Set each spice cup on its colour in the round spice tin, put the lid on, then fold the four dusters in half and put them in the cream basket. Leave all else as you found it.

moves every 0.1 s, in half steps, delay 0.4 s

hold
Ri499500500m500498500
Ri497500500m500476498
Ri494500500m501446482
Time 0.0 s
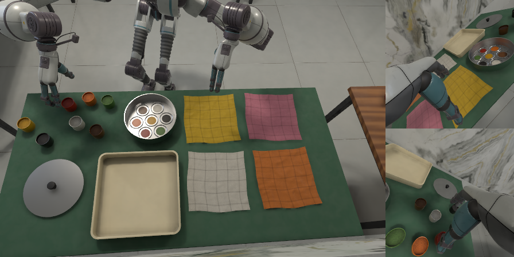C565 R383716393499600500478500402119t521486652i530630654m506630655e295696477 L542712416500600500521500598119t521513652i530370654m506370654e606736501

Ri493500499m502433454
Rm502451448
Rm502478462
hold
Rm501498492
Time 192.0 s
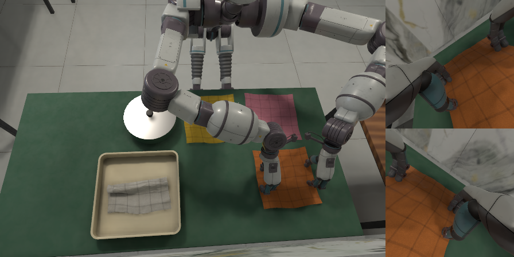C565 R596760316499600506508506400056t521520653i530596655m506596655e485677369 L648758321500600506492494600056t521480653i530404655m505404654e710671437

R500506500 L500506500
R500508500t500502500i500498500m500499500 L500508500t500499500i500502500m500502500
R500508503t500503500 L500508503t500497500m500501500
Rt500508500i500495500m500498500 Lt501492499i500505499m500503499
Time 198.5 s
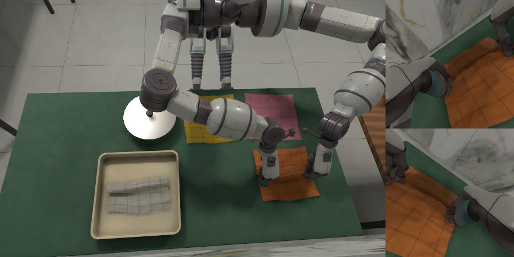C565 R596761322499600505508505400000t515558651i530561654m506582654e483677370 L648759327500600505492495600000t524432648i530412654m507445651e712672441

Lt497511504i500497501m500496502
Lt498502500i500506499m500497501
Lt500492496i500512497m500501499
Lt501482491i500518495m500505497
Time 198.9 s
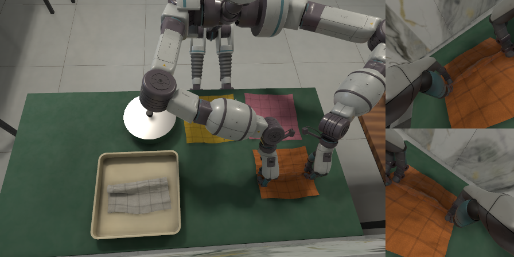C565 R596761322499600506508506400000t513560650i528558653m505580653e483678370 L648759327499600505492495600000t524436649i530415654m506445652e712672441

hold
Lm500503498
hold
L500504503
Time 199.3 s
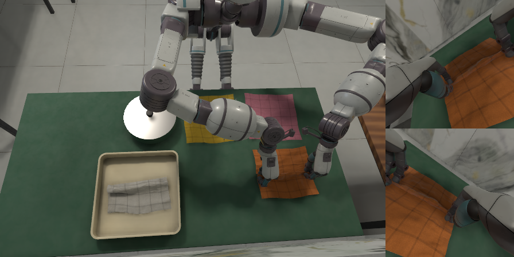C565 R596761322499600506508506400000t514561650i528557653m506580653e483678370 L648759327500600505492495600000t524436649i530416654m507445651e712672441

R500498500 L500500503
R500494500e502486501 L499496502
R502486501e502486501 L500486500500500500500
R502476501498500499500e499488502 L500476500
R500470500497500500500e498482503 L499472502497500500500
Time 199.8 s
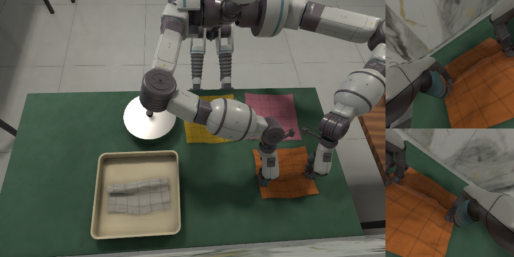C565 R596761322499600506508506400000t514561650i528557653m506580653e483678370 L648759327500600505492495600000t524435649i530416654m506448650e712672441

R500470500497500500500 L499472502e502496507
R502472501 L500472500e504500508
R502476501498500499500 L500476500500500500500
R501472498 L498472499498500499500
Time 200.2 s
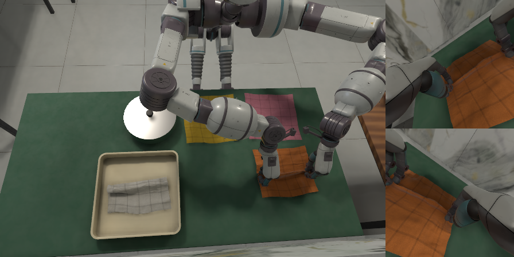C565 R596759322500600506508506400000t514560650i528557653m506580653e483675370 L648757327500600505492495600000t524435649i530416654m506448650e712671442

R500476500 L497474500498500499500
R502480501499500502500 L498480499
R502488501 L500488500
hold
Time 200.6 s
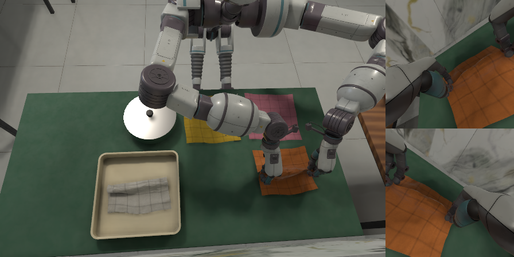C565 R596752322500600504508504400000t514561650i528557653m506580653e483672370 L648751328499600504492496600000t524435649i530416654m506448650e713670444

R498500499
hold
R500500500 L500500500497500500500
hold
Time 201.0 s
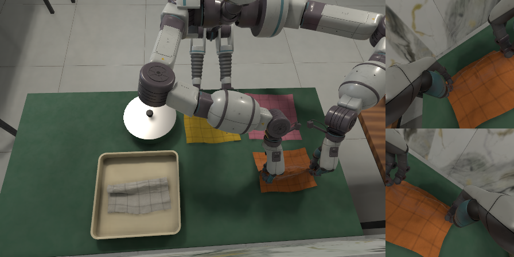C565 R596748323499600503508503400000t514561650i528557653m506580653e483670371 L647746328500600503492497600000t524435649i530416654m506448650e713668444

L500500500500500500500
hold
hold
hold
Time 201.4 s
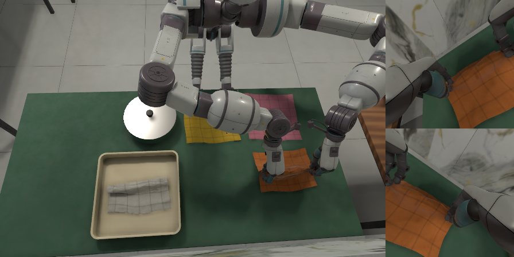C565 R596748322499600503508503400000t514561650i528557653m506580653e482670371 L647746327500600503492497600000t524435649i530416654m506448650e713668444

R500494500498500499500 L500494500
R500488500 L500488500
R499478502e499482502 L500478500
R500470503e499476504 L499470502e499494502
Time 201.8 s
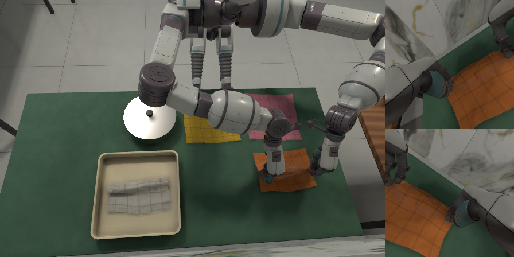C565 R596748322499600503508503400000t514561650i528557653m506580653e483670371 L647746327500600503492497600000t524435649i530416654m506448650e713668444

R500460503497500500500 L499462502497502500500
R500456503497502500500 L500458500
R500452503 L500452500
R499454502e498476506 L498452499498502499500
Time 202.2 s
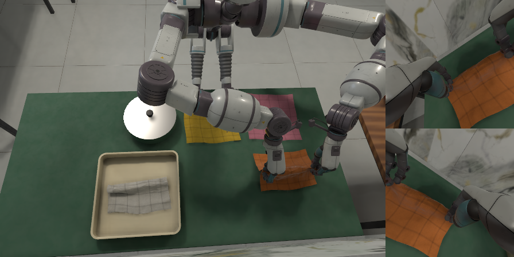C565 R596744322500600502508502400000t514561650i528557653m506580653e482668371 L647742327500600503492497600000t524435649i530416654m506448650e713667445

R498454499497500500500e497472508 L497454498
R497454498496500499500e494474508 L495454496497500500500
R491456496496500499500e488476509 L492458494496500499500
R486456489493502500500 L486456489493500500500
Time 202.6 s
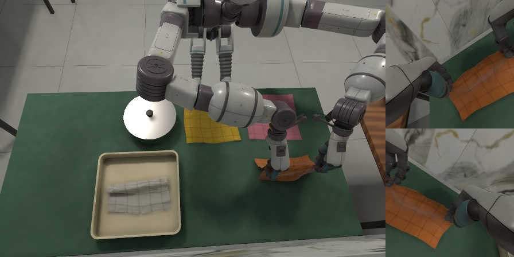C565 R596735323500600501507501400000t514561650i528557653m506580653e482664372 L647733328500600501493499600000t524435649i530416654m506448650e713665447

R483458487493502500500 L481456485493500500500
R479458484493500500500 L481460483491500498500
R477462477491500498500 L478464476491500498500
R476470472490500500500 L476468472490500500500e487492480
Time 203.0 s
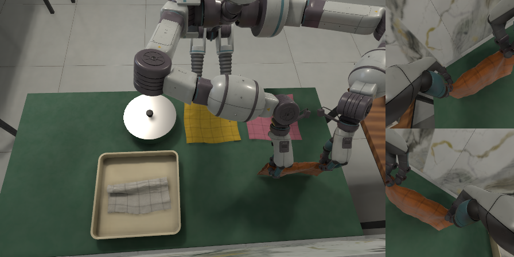C565 R595725322500600497507497400000t514561650i528557653m506580653e480658374 L646723326500600498493502600000t524435649i530416654m506448650e713662447

R473478462490500500500e481490508 L473476462490500500500e483494472
R471484455490500500500e478492509 L474484458491500498500e480490467
R471484453491500498500e478498506 L471486453491500498500e477488465
R469486451491500498500e479504504 L470486454490500500500
